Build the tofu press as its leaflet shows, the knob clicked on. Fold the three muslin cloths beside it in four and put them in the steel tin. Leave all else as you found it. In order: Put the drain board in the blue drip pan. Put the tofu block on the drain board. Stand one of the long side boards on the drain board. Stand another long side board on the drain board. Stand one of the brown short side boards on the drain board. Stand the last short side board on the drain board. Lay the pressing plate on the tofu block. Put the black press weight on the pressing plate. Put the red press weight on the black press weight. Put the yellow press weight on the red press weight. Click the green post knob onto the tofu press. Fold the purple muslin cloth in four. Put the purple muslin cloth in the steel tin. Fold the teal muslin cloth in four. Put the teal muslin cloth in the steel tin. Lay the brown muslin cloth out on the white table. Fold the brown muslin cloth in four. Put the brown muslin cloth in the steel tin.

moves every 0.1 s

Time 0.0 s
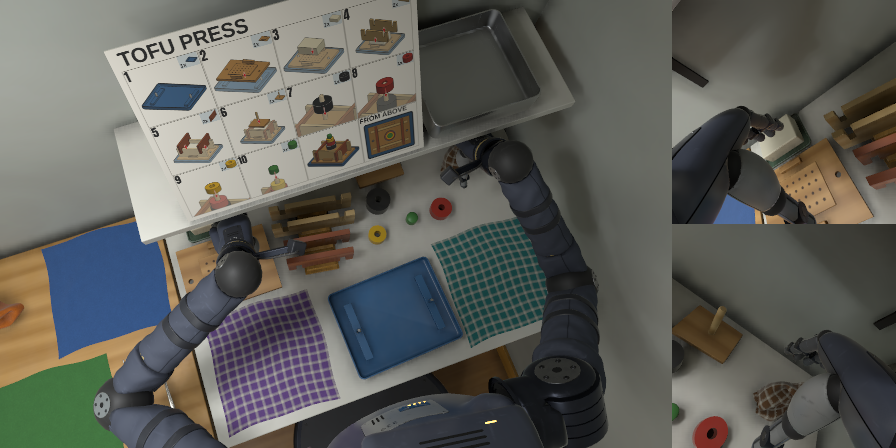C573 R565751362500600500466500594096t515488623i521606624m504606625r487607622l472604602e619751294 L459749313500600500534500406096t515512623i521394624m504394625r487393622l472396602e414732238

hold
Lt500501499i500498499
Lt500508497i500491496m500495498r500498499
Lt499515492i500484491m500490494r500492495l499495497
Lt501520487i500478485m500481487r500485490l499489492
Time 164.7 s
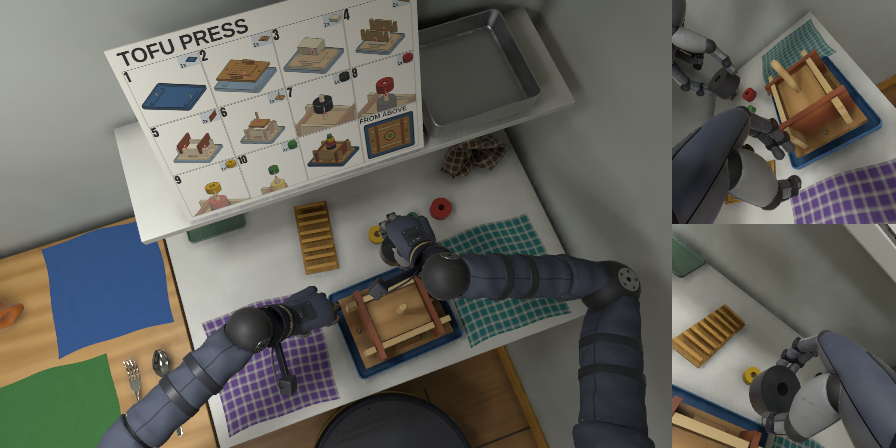C573 R532743310500600500466500594050t515513624i524578625m506579625r490542556l478542551e619716286 L494754275500600500411500455026t515473624i524433626m507433625r490460566l478461559e418701208

R504493469e499498501
R504495469
R505497471
R504498474
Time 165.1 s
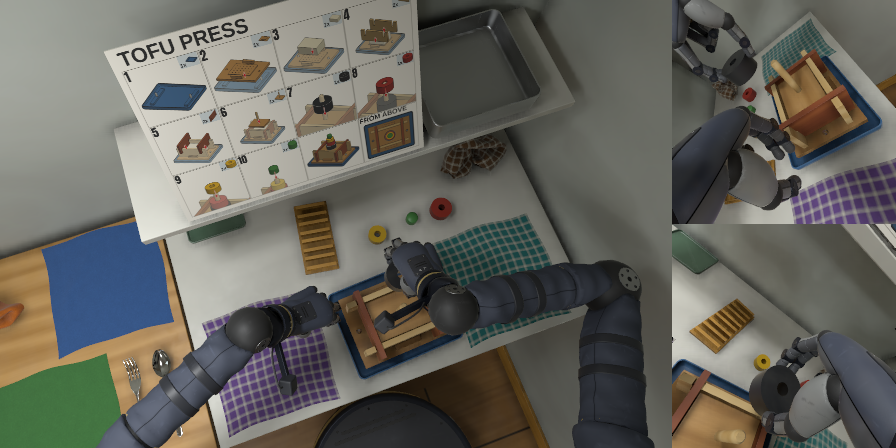C573 R534740295500600500465500594050t515513624i524578625m506579625r490542556l478542551e619716286 L494754275500600500411500455026t515473624i524433626m507433625r490460566l478461559e418702208

R503498477e499494502
R503498479e500487503
R503498483e500487503
R503499485e499491502
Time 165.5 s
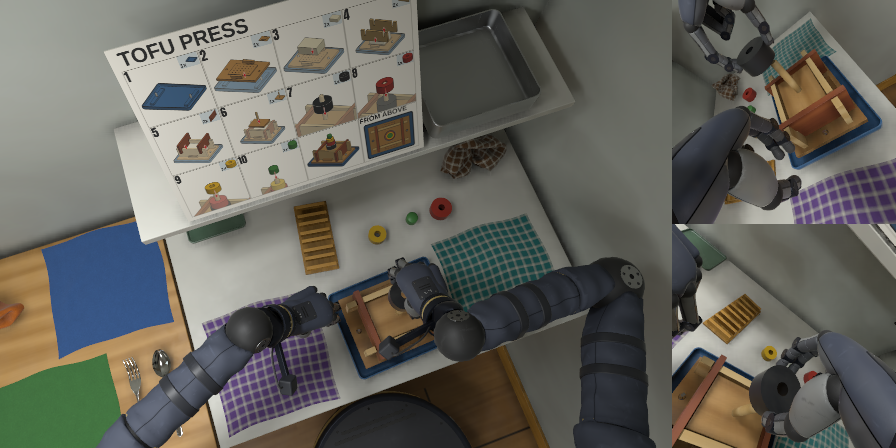C573 R535740287500600500465500594050t515513624i524578625m506579625r490542556l478542551e619713287 L494754275500600500411500455026t515473624i524433626m507433625r490460566l478461559e418701208

R502499489e500491502
R501500492e501492502
R501502496e499496500
R500502498
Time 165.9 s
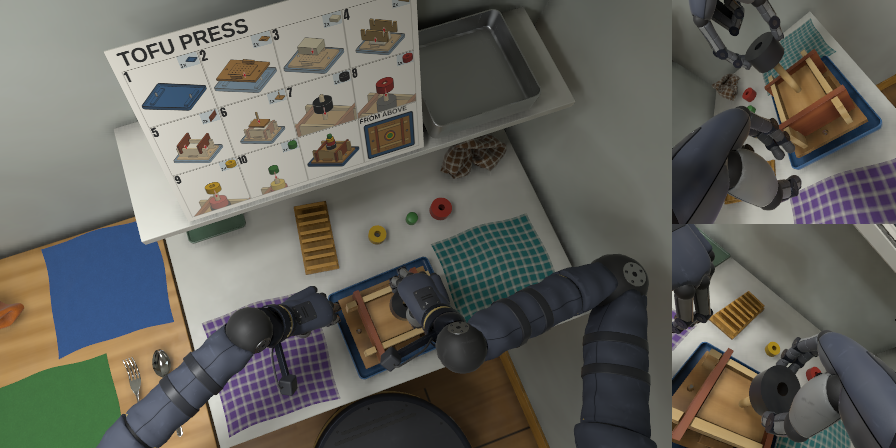C573 R536741283500600500465500594050t515513624i524578625m506579625r490542556l478542551e619710288 L494754275500600500411500455026t515473624i524433626m507433625r490460566l478461559e418701208

R500501499
hold
hold
hold
R500499500500500499500
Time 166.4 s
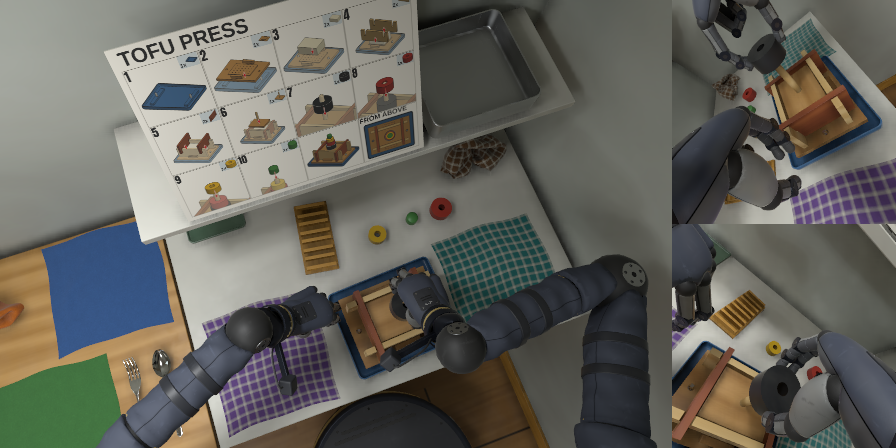C573 R536742283500600500465500594050t515513624i524578625m506579625r490542556l478542551e619711288 L494754275500600500411500455026t515473624i524433626m507433625r490460566l478461559e418701208

R500500500
R500501499501500499500
R500502499
R500502499t503524496m499488497r500501500
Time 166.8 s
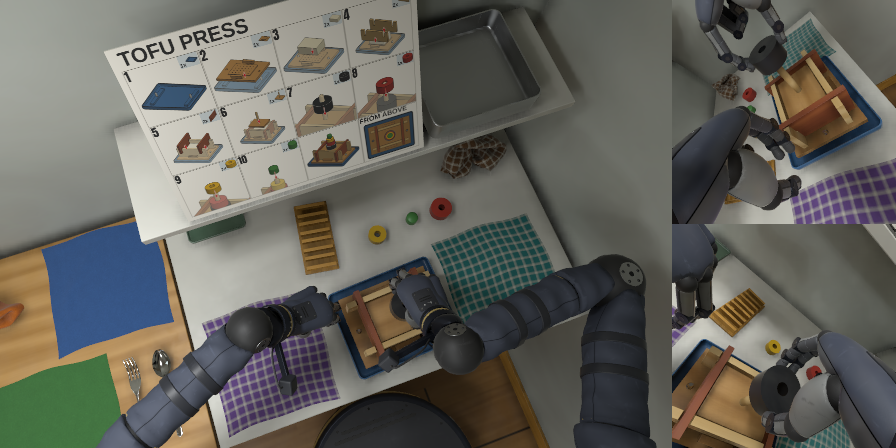C573 R536743283501600501465500594050t515513624i524578625m506579625r490542556l478542551e618711288 L494754275500600500411500455026t515473624i524433626m507433625r490460566l478461559e418701208

R500502500
R500501500
R500501499
R500500499
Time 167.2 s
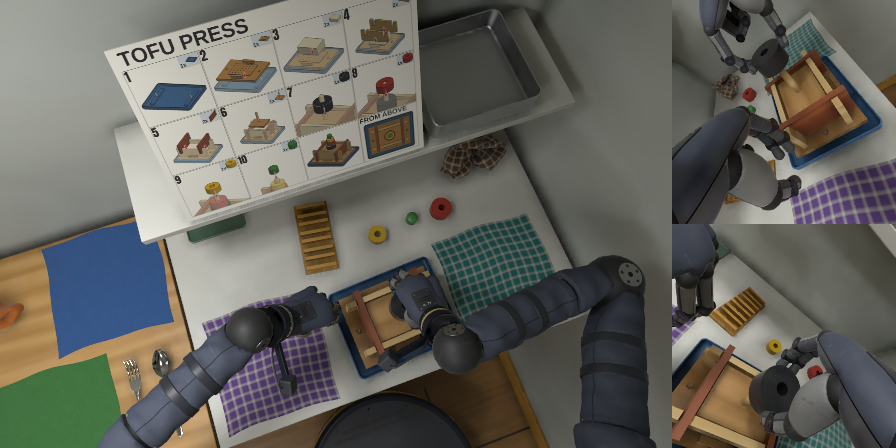C573 R536745283501600501466500594050t516513624i524578625m505578625r490543556l478542551e618712288 L494754275500600500411500455026t515473624i524433626m507433625r490460566l478461559e418701208

hold
hold
R500501500
R500503500t500524496
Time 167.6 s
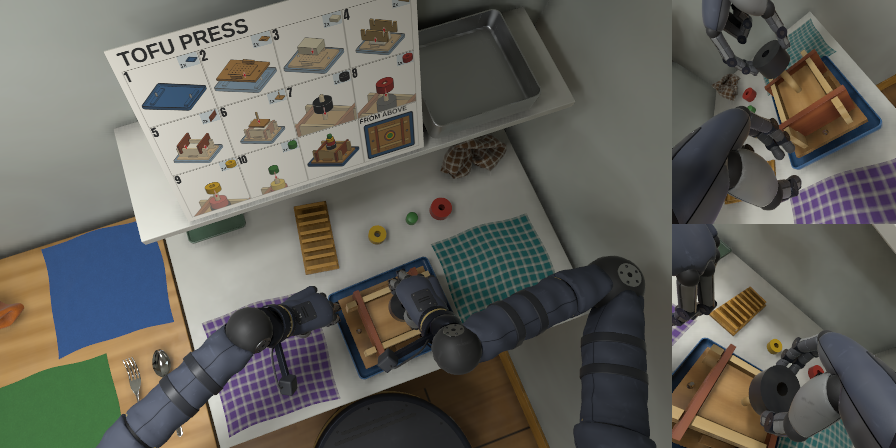C573 R536746283501600501465500594050t516513625i524578625m505578625r490543556l478542551e618712287 L494754275500600500411500455026t515473624i524433626m507433625r490460566l478461559e418701208

R500506499
R500507499
R500509499
R500510499
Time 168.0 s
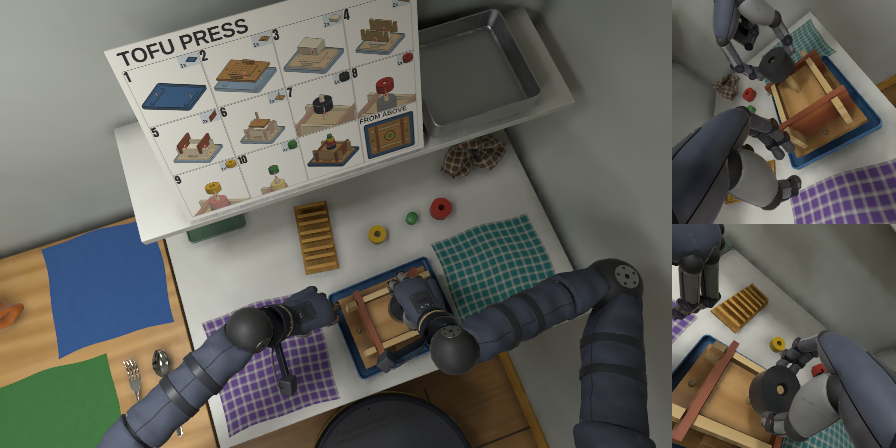C573 R536750283501600501465500594050t516513625i524578625m505578625r490543556l478542551e619714287 L494754275500600500411500455026t515473624i524433626m507433625r490460566l478461559e418701208

R500511499
R500510500
R500511500
R500511499
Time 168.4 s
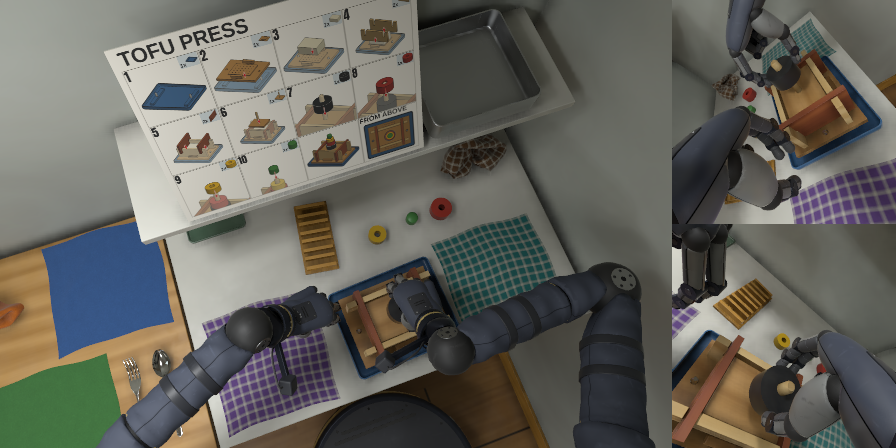C573 R536755283501600501465500594050t515513625i524578625m505578625r490543556l478542551e620717286 L494754275500600500411500455026t515473624i524433626m507433625r490460566l478461559e418701208

R500511499e502503499
R500510499e502502499
R500510500e502505498
R500511500e501505498
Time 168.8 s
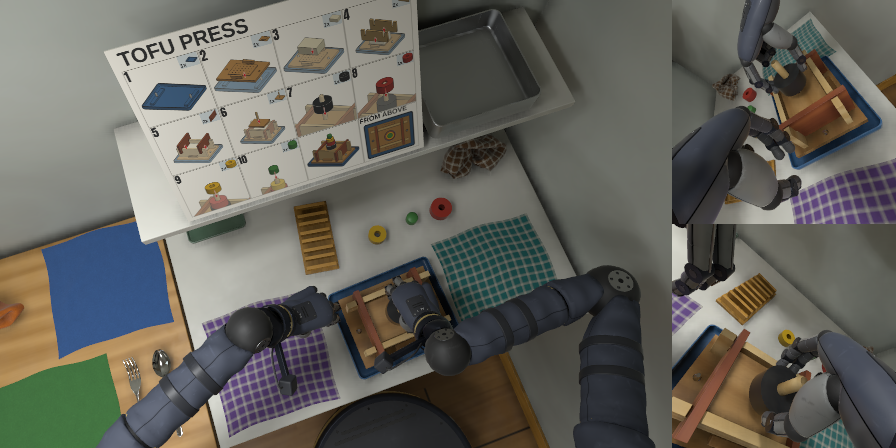C573 R536761283501600501465500594050t515513625i524578625m505578625r490543556l478542551e620720285 L494754275500600500411500455026t515473624i524433626m507433625r490460566l478461559e418701208

R500510500
R500508499
R500507499
R500506500
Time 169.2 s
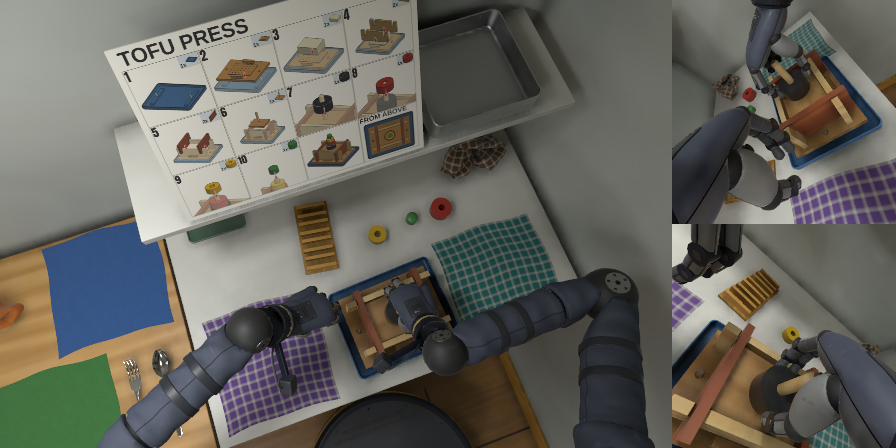C573 R536765283501600501465500594050t515513625i524578625m505578625r490543556l478542551e621722284 L494754275500600500411500455026t515473624i524433626m507433625r490460566l478461559e418701208

R500504500
R500502499
R500501499t500524496i499488499
hold
hold
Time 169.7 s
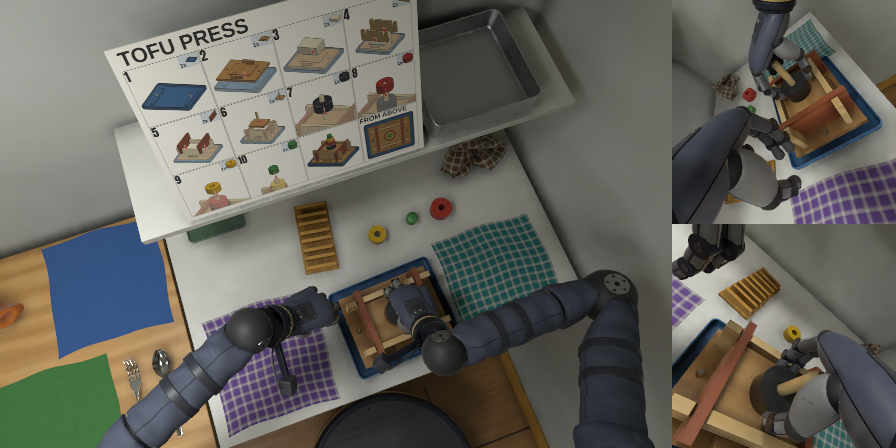C573 R536766283501600501466500594050t515513624i524578626m505578625r490543556l478542551e621723284 L494754274500600500411500455026t515473624i524433626m507433625r490460566l478461559e418701208

Rt500518497i499491499m501491498
Rt500506499i500497499m500497499
Rt500499500i500501500m500501500
Rt500498500i500502500m499502500
Rt500497500i500503500m500503500
Rt500497500i500504500m500504500
Rt500496500i500505500m501505500r500499502l500499501
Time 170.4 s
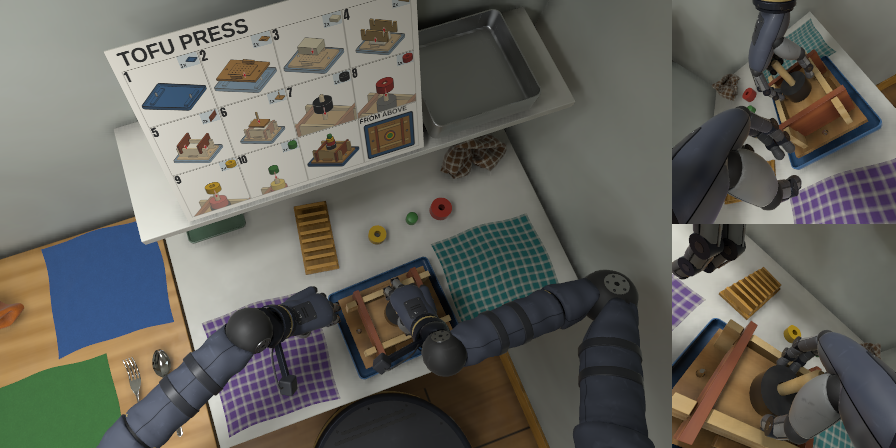C573 R536766283501600501465500594057t515510624i524582625m505582625r490543556l478542551e621723284 L494754274500600500411500455026t515473624i524433626m507433625r490460566l478461559e418701208

Rt500498500r500498506l501498505
Rm501502500r500499504l500498504
Rt500497500i500503500m500503500r500499503l501498504
Rm500503500r500498504l500499505
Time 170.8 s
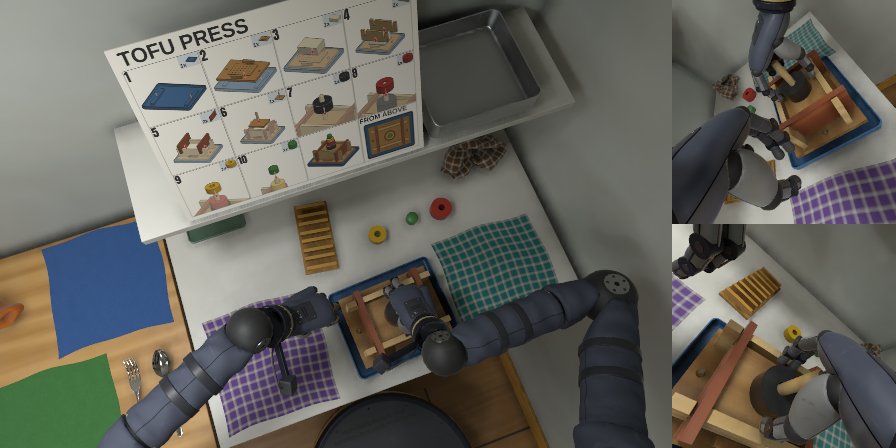C573 R536766283501600501465500594065t515506624i524587626m506587625r490541561l479539556e621723284 L494754274500600500411500455026t515473624i524433626m507433625r490460566l478461559e418701208

Rt500498500
hold
Rr500500502
hold
Rr500501501
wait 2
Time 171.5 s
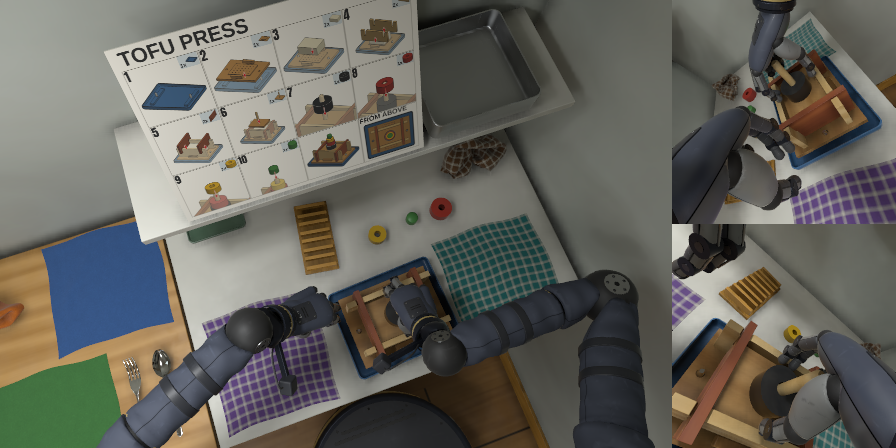C573 R536766283501600501465500594068t515505624i524588626m506588625r490540566l478539559e621723284 L494754274500600500411500455026t515473624i524433626m507433625r490460566l478461559e418701208

R500496500
R500492500
R500488500
R501485500
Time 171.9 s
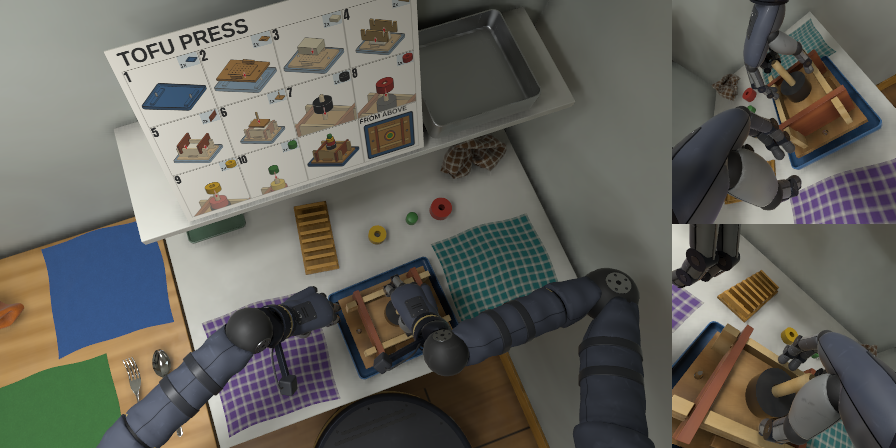C573 R536763283501600501465500594068t515505624i524588626m506588625r490540566l478539559e621721284 L494754274500600500411500455026t515473624i524433626m507433625r490460566l478461559e418701208

R501480499
R500477499499500501500
R500474500e499484505
R500473501
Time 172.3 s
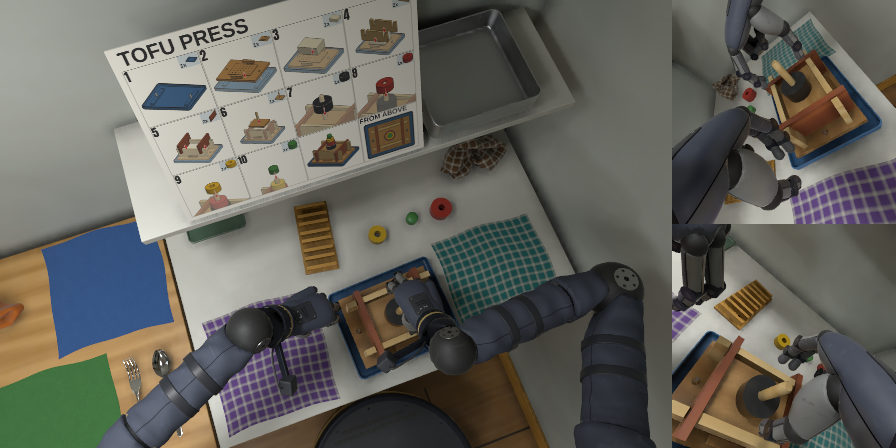C573 R536752283500600500465500594068t515505624i524588626m506588625r490540566l478539559e620717286 L494754274500600500411500455026t515473624i524433626m507433625r490460566l478461559e418701208

R500475503
R500480507
R501489518
R501497528
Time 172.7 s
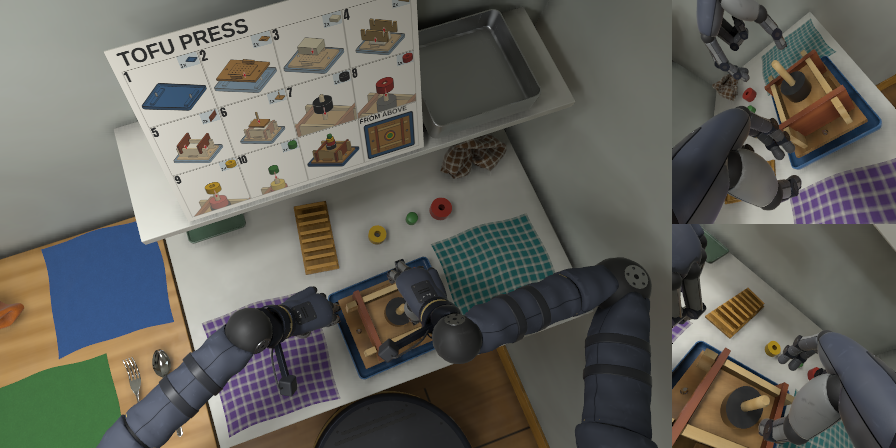C573 R536745286500600500465500594068t515505624i524588626m506588625r490540566l478539559e621712287 L494754274500600500411500455026t515473624i524433626m507433625r490460566l478461559e418701208

R500502535
R500504538
R501505538
R502505537
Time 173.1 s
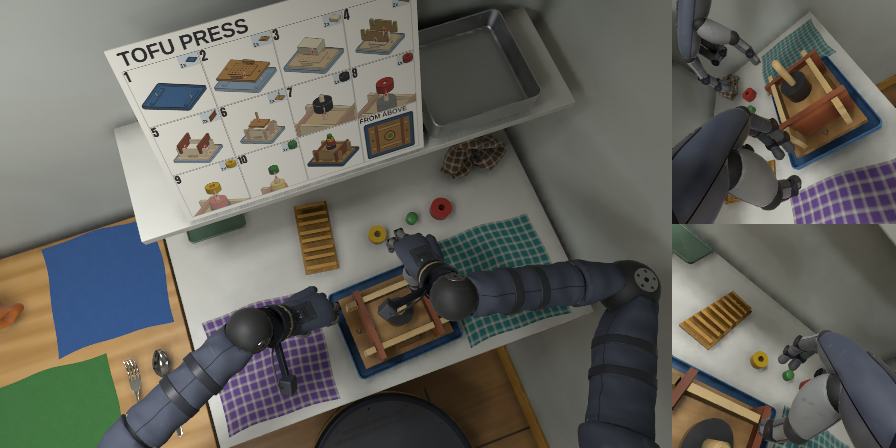C573 R536747304501600499465501594068t515505624i524588626m506588625r490540566l478539559e624712286 L494754274500600500411500455026t515473624i524433626m507433625r490460566l478461559e418701208

R504507536e508498498
R507510534
R511514531
R514516528
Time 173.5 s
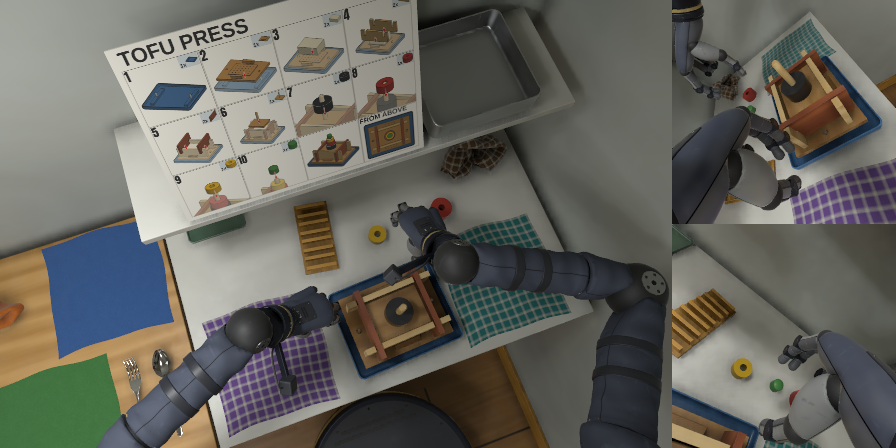C573 R540752318501600499465501594068t515505624i524588626m506588625r490540566l478539559e628712285 L494754274500600500411500455026t515473624i524433626m507433625r490460566l478461559e418702208

R518519526
R520521524
R521523523
R522524522
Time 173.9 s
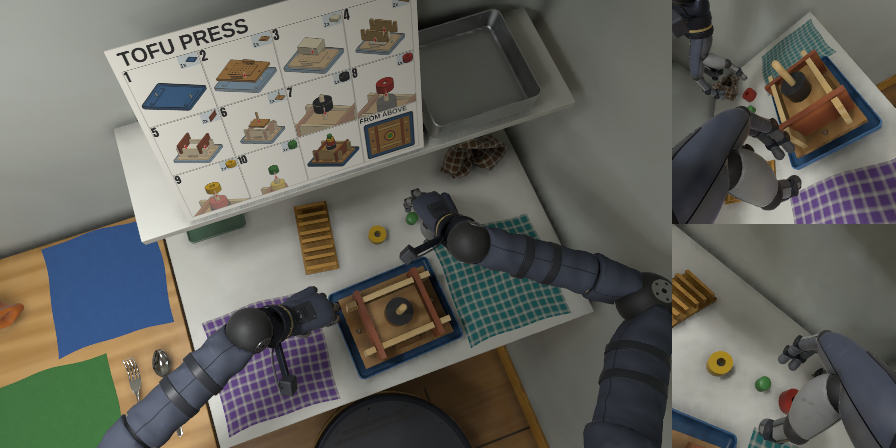C573 R548761329501600500465501594068t515505624i524588626m506588625r490540566l478539559e633715281 L494754274500600500411500455026t515473624i524433626m507433625r490460566l478461559e418702208

R522524522
R522523522e511502493
R521522521
R520521520
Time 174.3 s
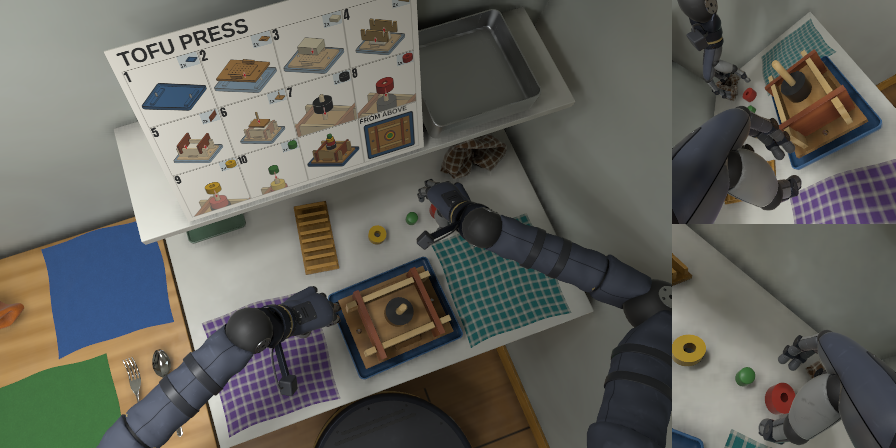C573 R557771338501600500465501594068t515505624i524588626m506588625r490540566l478539559e637716279 L494754274500600500411500455026t515473624i524433626m507433625r490460566l478461559e418701208

R518519518
R516517516
R512514513
R509513509
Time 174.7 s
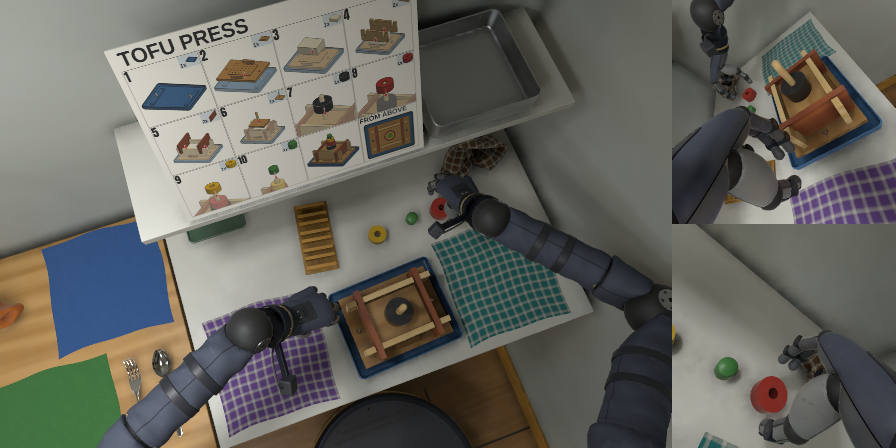C573 R563778344501600500465501594068t515505624i524588626m506588625r490540566l478539559e639719277 L494754274500600500411500455026t515473624i524433626m507433625r490460566l478461559e418701208

R506512506
R504512504
R502512503
R501513502
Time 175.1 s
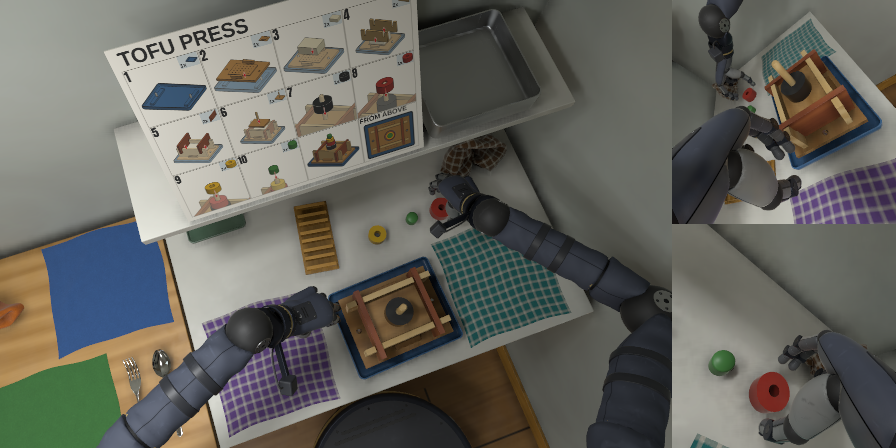C573 R565783347500600500465500594068t515505624i524588626m506588625r490540566l478539559e638721277 L494754274500600500411500455026t515473624i524433626m507433625r490460566l478461559e418701208

R500513501
R500512500
R500509500
R500507500
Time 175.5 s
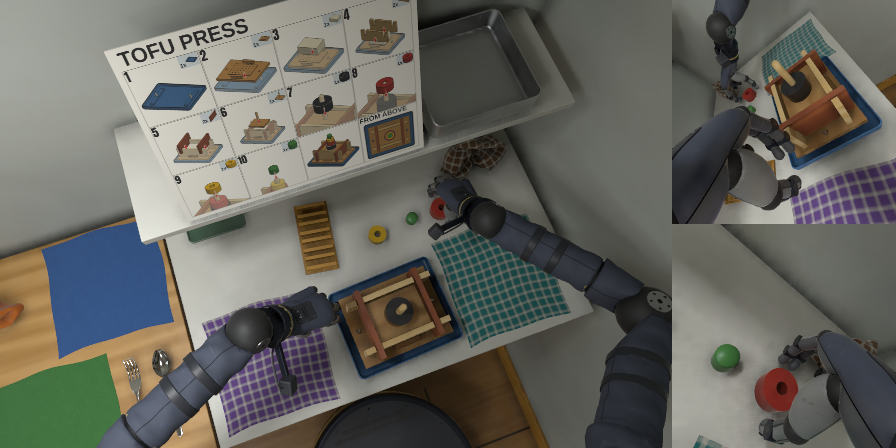C573 R565789347500600500465500594068t515505624i524588626m506588625r490540566l478539559e637723277 L494754274500600500411500455026t515473624i524433626m507433625r490460566l478461559e418701208

hold
hold
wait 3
R500500501
hold
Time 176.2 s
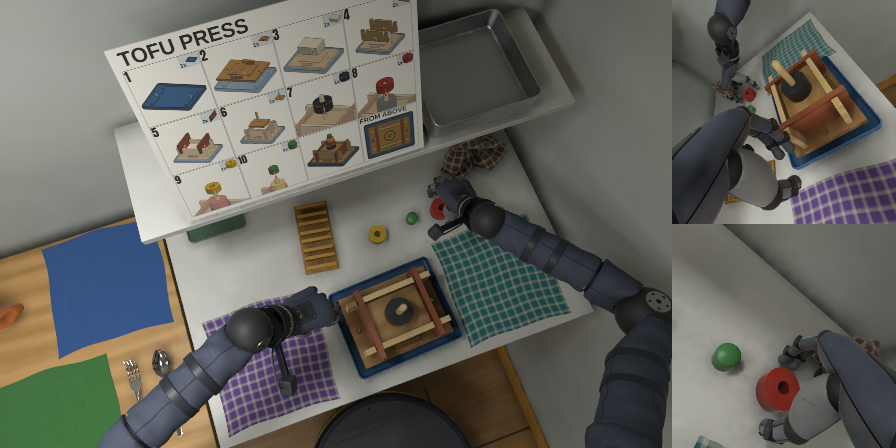C573 R565789347500600500465500594068t515505624i524588626m506588625r490540566l478539559e637723277 L494754274500600500411500455026t515473624i524433626m507433625r490460566l478461559e418701208

hold
hold
Rt500509500i500492500m500492500
Rt500512500i500488500m500488500
Rt500512500i500489500m500488500
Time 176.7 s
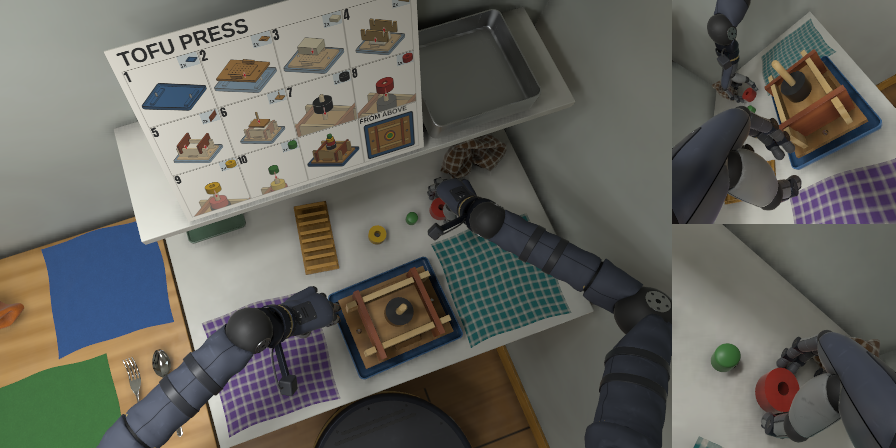C573 R565789347500600500465500594050t515514624i524579626m506580626r490540566l478539559e637723277 L494754274500600500411500455026t515473624i524433626m507433625r490460566l478461559e418701208

Rt500510500i499489500m500489500
Rt500508500i500494500m500499500
Rt500502499i499498499m500498499
Rt501511498i499495499m500494498r500500498l501501498
Rt502520496i499490498m500489497r500500497
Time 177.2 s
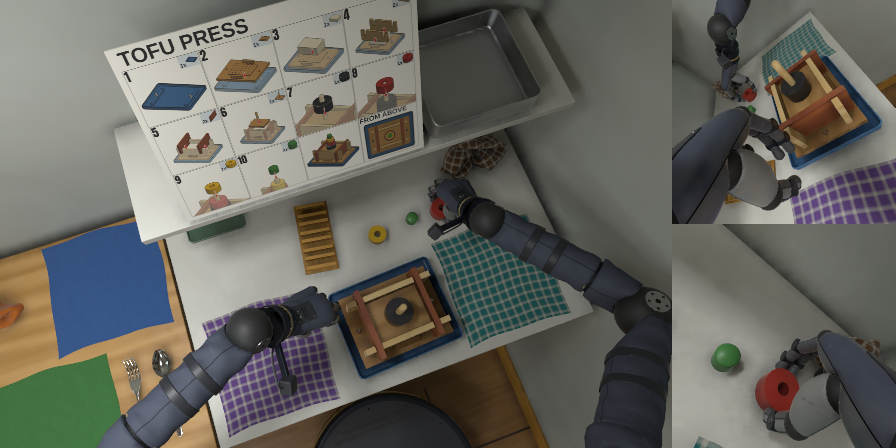C573 R565789347500600500465500594044t515517624i524575625m506577625r490540565l479539559e637723277 L494754274500600500411500455026t515473624i524433626m507433625r490460566l478461559e418701208

Rt502522496i499489498m500489497l501501497
Rt502523495i499487498m500487497r500500497
Rt502523495r500500497l500500498
Rl500500498
Rr500500497l500500498
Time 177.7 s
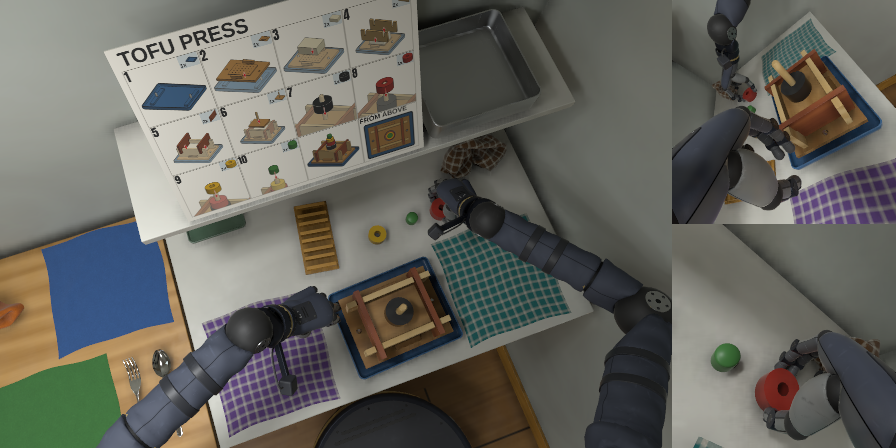C573 R565789347500600500465500594042t515518624i525574626m506575626r490540560l479540555e637723277 L494754274500600500411500455026t515473624i524433626m507433625r490460566l478461559e418701208

hold
Rr500501497l500501498
R500498499
R500495499
R499491500r499501499l500501498
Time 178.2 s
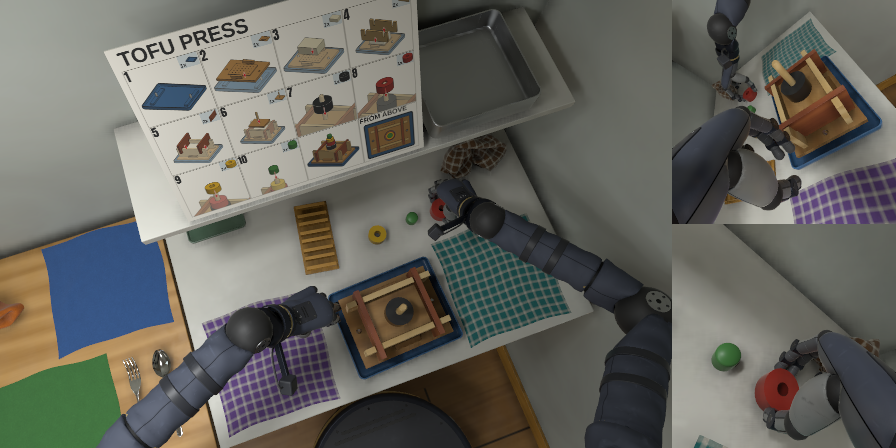C573 R565789347501600500465501594042t515518624i525574626m506575626r491541558l479541553e637723277 L494754275500600500411500455026t515473624i524433626m507433625r490460566l478461559e418701208

R499487500
R499485498
R499483498r500501499e504491501
R497483497e503492501
